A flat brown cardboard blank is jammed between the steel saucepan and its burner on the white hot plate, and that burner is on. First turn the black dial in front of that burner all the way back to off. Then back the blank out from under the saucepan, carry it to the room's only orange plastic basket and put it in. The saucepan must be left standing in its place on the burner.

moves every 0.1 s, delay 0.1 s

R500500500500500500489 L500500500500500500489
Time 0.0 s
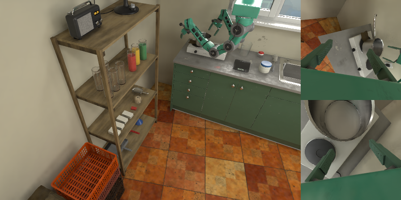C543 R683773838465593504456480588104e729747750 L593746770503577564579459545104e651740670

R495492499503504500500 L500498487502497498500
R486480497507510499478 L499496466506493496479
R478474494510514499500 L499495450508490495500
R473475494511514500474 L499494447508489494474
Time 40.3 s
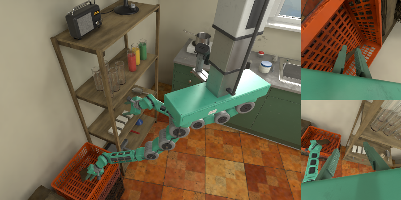C543 R453752496429561534507458590070e578765482 L376882429440575471423436494033e501798443

hold
hold
hold
L503501501500500500511
L507502503
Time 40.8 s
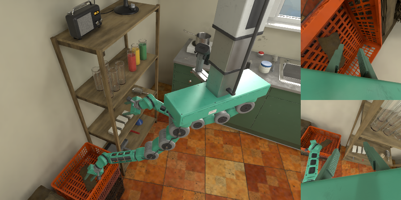C543 R453752496429561534507458590070e578765482 L376882429440575471423436494040e501798443

L511496506500500500514
L513485507
L510472508500500500518
L505463508
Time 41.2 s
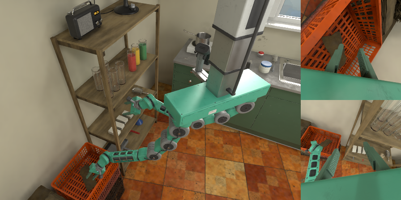C543 R453752496429561534507458590070e577765482 L380879431440575471423436494044e507801443

L501455508500500500510
L498450508
L496448509500500500504
L496448509
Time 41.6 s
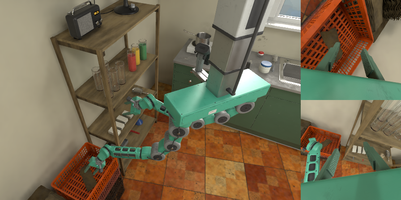C543 R453752496429561534507458590070e577765482 L381861435440575471423436493062e512803443

L496447509500500499504
L496447508
L496459506
L498480503
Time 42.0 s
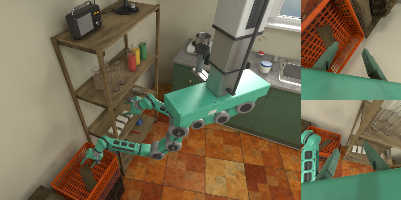C543 R453752496429561534507458590070e578765482 L380838438440575471423436493070e511801444

L500495501500500500500
hold
hold
hold
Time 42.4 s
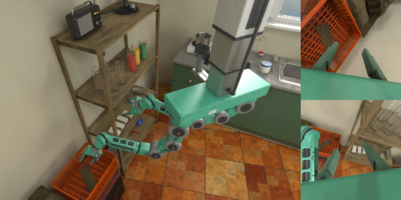C543 R453752496429561534507458590070e578765482 L379833439441575471423437493070e509800445

hold
hold
hold
hold
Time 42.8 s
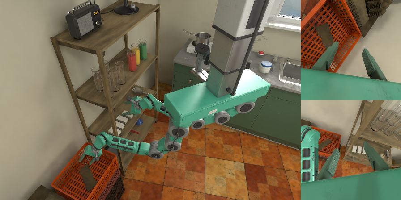C543 R453752496429561534507458590070e578765482 L379833439441575471423436493070e509800445

hold
hold
hold
hold
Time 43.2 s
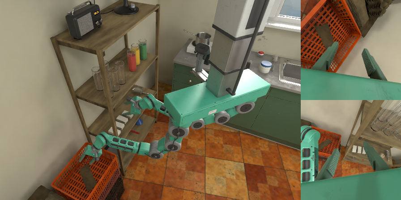C543 R453752496429561534507458590070e578765482 L379833439441575471423436493070e509800445

done
